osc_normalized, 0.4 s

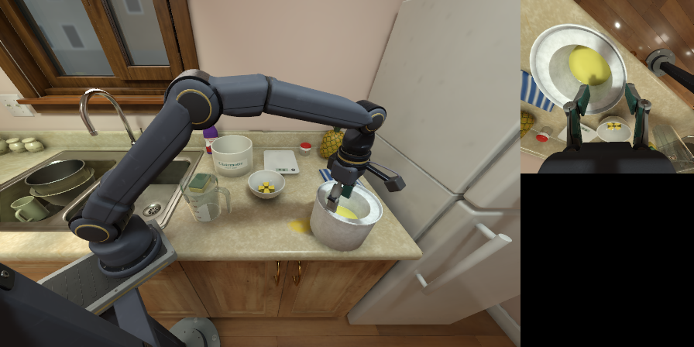R 557 -315 173, 7 -3 -100, -99 9 -8, 59. Camera 172 -399 511, 57 56 -60, 71 -71 0

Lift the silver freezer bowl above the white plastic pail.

[-0.109, 0.021, -0.011, 0.023, -0.017, -0.117, -0.23]
